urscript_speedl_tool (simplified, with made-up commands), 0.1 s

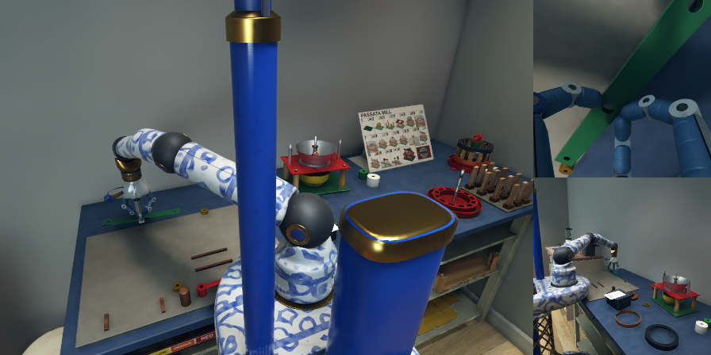R -428 636 920, 0 100 0, -40 0 92, 17, tips 0 -31 133, 4 6 132, -10 6 129. Base. Camera 686, 0 47 88, 100 0 0

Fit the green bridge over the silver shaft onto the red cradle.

speedl(in_tool([0.000, 0.000, 0.000, 0.00, 0.00, 0.00]), a=5)
rq_move(250)
set_thumb([0.000, 0.000, 0.000])
set_index([0.000, 0.000, 0.000])
set_middle([0.000, 0.000, 0.000])
set_base([0.006, -0.186, -0.01])
